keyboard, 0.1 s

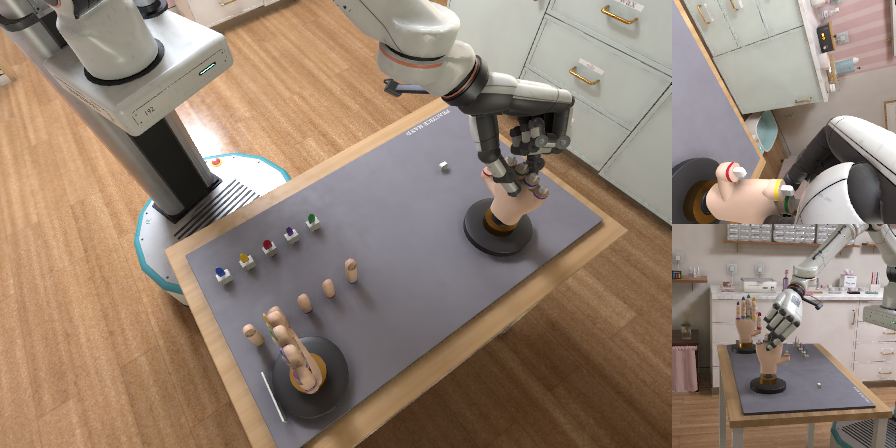R 260 486 369, 31 80 -51, 86 0 52, 7, tips 22 46 176, 22 85 178, 10 64 89, -14 61 80, -31 59 73. Base. Camera 1373, -7 85 52, 100 8 0

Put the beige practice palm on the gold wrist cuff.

> x7
